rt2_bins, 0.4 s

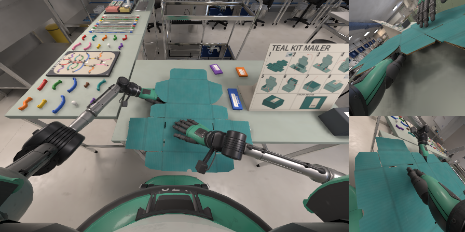R 307 -71 787, 4 5 -100, 75 66 6, 29, tips 55 104 74, 27 144 97, 5 153 102, -18 145 98, -40 123 85. L 542 91 741, 1 -31 -95, -2 95 -31, 30, tips 55 -104 75, 27 -144 96, 4 -154 102, -17 -145 97, -40 -124 85. Base. Head 0 50. Camera 129 0 1281, 54 0 -84, 0 -100 0

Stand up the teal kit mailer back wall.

0 123 143 110 117 142 96 177 128 128 128 128 128 128 128 128 128 128 128 128 128 128 128 128 128 128 128 128 128 176 128 128 128 128 128 128 128 128 128 128 128 128 128 128 128 128 128 128 128 128
